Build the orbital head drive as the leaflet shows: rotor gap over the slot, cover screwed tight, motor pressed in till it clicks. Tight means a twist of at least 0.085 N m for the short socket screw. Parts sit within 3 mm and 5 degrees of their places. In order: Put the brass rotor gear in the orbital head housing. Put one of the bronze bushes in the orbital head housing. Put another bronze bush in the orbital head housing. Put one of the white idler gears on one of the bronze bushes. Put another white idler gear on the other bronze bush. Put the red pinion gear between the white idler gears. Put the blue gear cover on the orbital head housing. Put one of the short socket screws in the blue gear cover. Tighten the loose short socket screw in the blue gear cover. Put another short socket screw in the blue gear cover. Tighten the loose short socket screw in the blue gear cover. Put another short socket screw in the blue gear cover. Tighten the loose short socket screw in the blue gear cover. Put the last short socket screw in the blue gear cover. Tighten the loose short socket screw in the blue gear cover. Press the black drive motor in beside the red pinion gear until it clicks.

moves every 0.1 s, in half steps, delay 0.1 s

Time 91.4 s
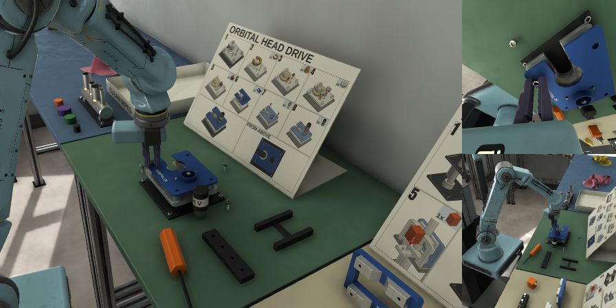C531 R468618435501600499599499517009e439520375

R500500500500500500507
hold
hold
R500500500500494500500
R502494502500468500500
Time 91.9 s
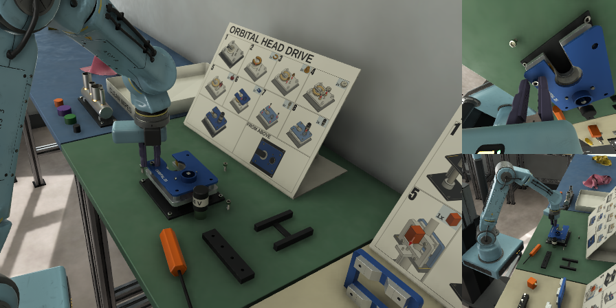C531 R468618435501600499599499517016e439520375

R503490506500440500500
R501490506500416500500
R499492506498400500500
R495496505498392500500
R495500505498392500500
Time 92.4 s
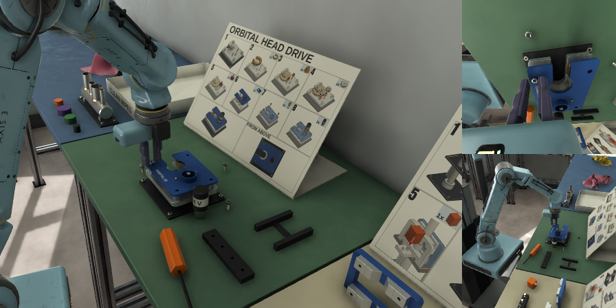C531 R468616436501600499572500569016e441520374

R494500503500392500500
R494500501500394500500
R492500499500394500500
R492500499498394500500
R493500497498392500500
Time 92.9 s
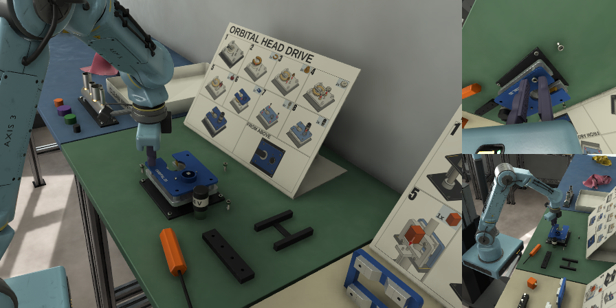C531 R466616437501600500479500598016e445520372

R495500497500394500500e522502486
R495500495500394500500
R497500494500392500500
R497500494500392500500
R499500492500392500500
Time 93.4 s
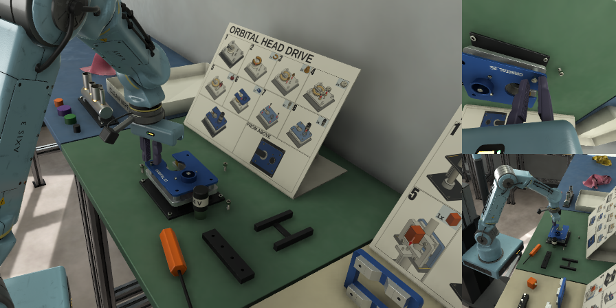C531 R465616436501600500406501534016e450521369

R501500492500394500500
R501500494500392500500
R503500493500392500500
R503500495500394500500
R505500495500392500500
